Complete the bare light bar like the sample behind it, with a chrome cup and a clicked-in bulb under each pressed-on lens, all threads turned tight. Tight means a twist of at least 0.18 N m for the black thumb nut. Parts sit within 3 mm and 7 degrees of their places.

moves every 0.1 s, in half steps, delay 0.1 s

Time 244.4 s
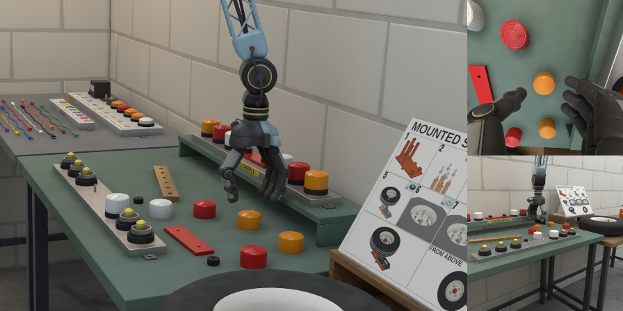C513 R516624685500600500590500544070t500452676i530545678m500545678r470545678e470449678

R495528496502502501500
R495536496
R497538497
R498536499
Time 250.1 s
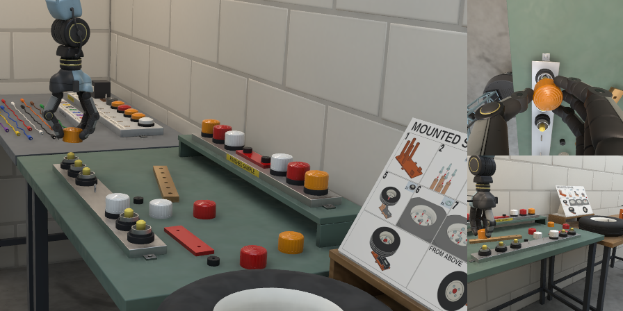C513 R389614780500600501590500543049t500468674i530524676m500540679r470524676e366436749

R502510501
hold
hold
hold
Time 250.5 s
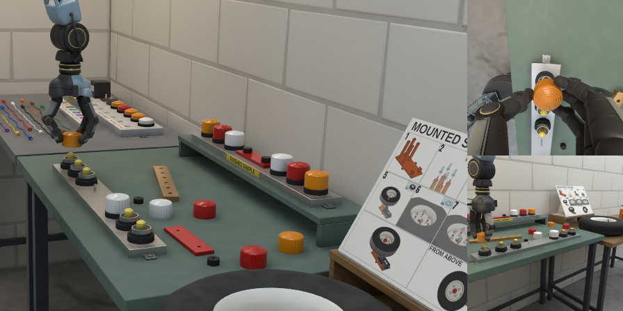C513 R389617781500600501590500543049t500468674i530524676m500540679r470524676e367438749

Rt500530490i500490497m500467490r500488497
hold
hold
R497506497501500498500
R495516496501500496500
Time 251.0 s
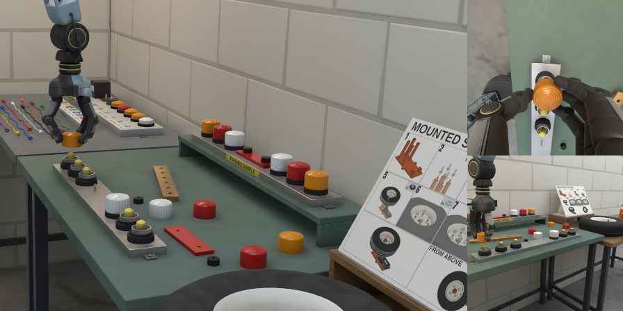C513 R389617781500600501590500543049t500468675i530524676m500539679r470524676e366439750

R495530496504500495500
R497538497504500493500
R497538495
R499532497
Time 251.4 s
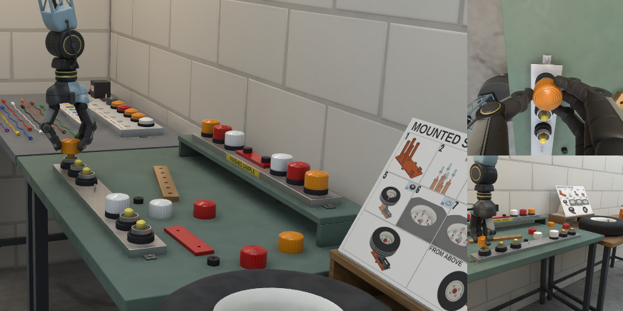C513 R388624780504600503590495543049t500468675i530524676m500539679r470524676e365445751

R500522500
R502514501
R502510501
R501512498
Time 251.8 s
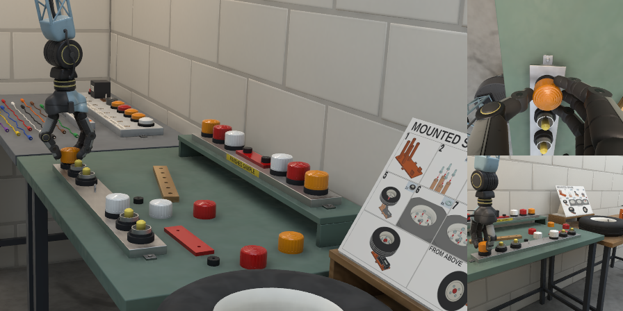C513 R388628780504600503590495543049t500468675i530524676m500539679r470524676e366449751

R501514498
R499514497
R499520497
R499526497
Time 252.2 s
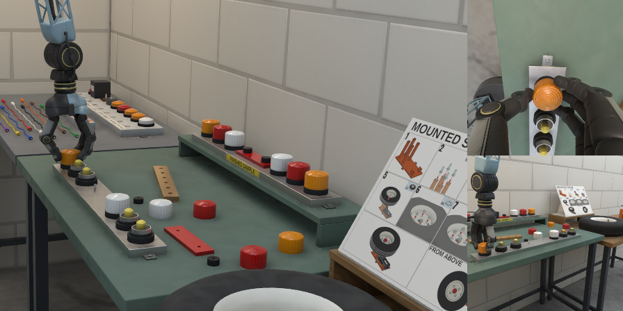C513 R388629780504600503590495543049t500468675i530524676m500539679r470524676e366450751

Rt500532487m500473494
hold
R499516497
R501510498
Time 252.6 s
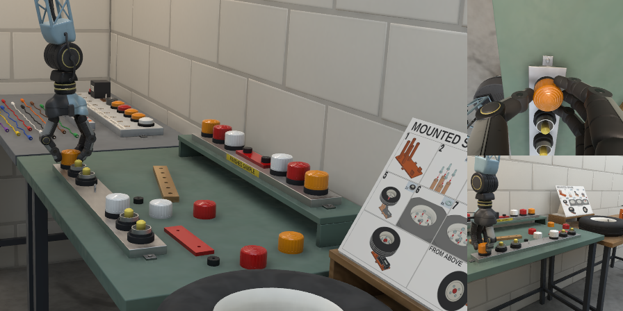C513 R388630780504600503590495543048t500469674i530524676m500540679r470525676e366450751

R501504498
R501500498
R501498498
hold
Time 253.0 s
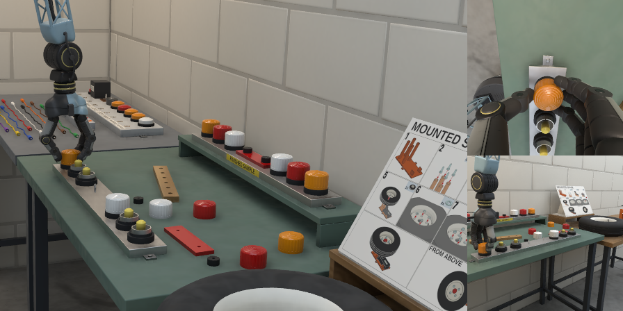C513 R388630780504600503590495543049t500469674i530525676m500541679r470525677e366450751

hold
Rt500516495i500494498m500485497r500493498
R501500498500502500500t500499500i500499500m500499500r500499500
Ri500501500m500501500r500501500
R501500498499504502500
Rt500500499i500501500m500501500r500501500
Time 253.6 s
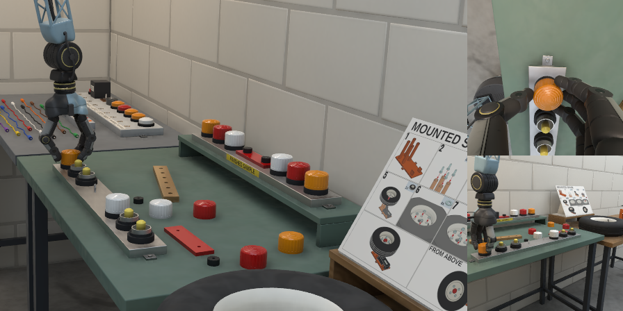C513 R388630780504600503591495541053t500467675i530526677m500543679r470527677e366450751

R501498498502502501500t500499500i500502500r500501500
R501490498t500496500i500506500m500504500r500505500
R503478497500502500500t500490501i500517501m500508499r500515500
R506462494t500485501i500522501m500510499r500519501
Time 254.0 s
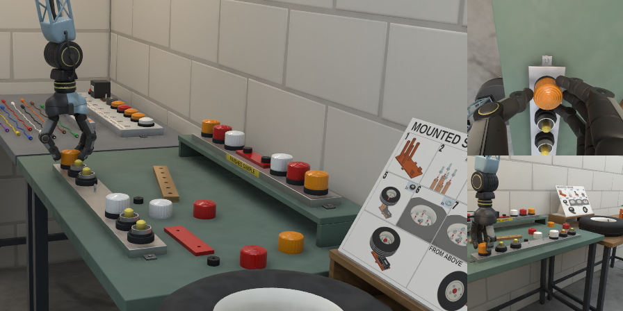C513 R388628780504600503591495541057t500465675i530529677m500545679r470530677e367449751

R515454486t500489501i500515501m500506499r500513501
R541462469i500506501m500501500
R566476449t500498500m500498500
R580488437497500501500i500499500m500497500
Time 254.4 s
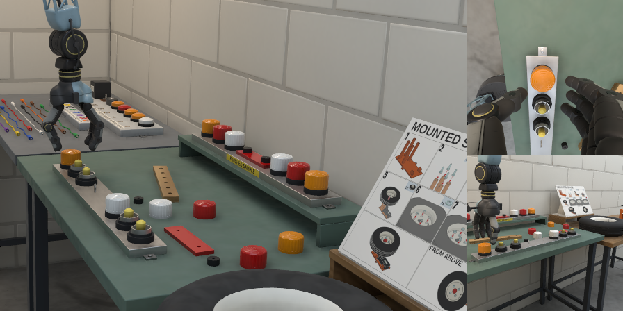C513 R397620773504600503591495540075t500453676i530546678m500551678r470545678e376438748

R583494434497498503500m500496500
R582498433
R586498433m500496500
R586498433499500502500
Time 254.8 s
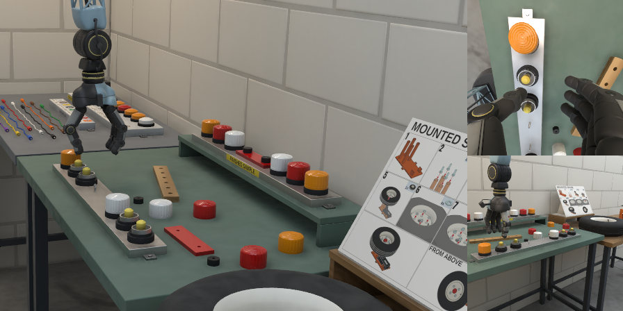C513 R412619761503600502591496541072t500453676i530545678m500548678r470545678e394436743

R584500432
R584500434
R584500432497498501500
R584500432
